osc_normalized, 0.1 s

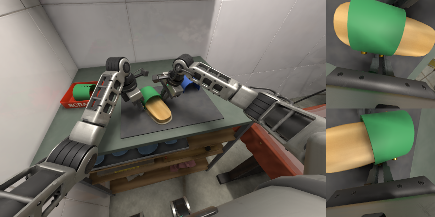R 546 -143 30, 27 29 -92, 91 25 34, 14. L 511 -23 30, 1 -21 -98, -96 -28 5, 11. Camera 117 -22 428, 65 -19 -73, -27 -96 0

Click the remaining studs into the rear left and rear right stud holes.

[0.002, -0.003, 0.000, 0.000, 0.000, 0.000, 0.49, -0.003, 0.004, 0.000, 0.006, -0.004, -0.002, 0.55]
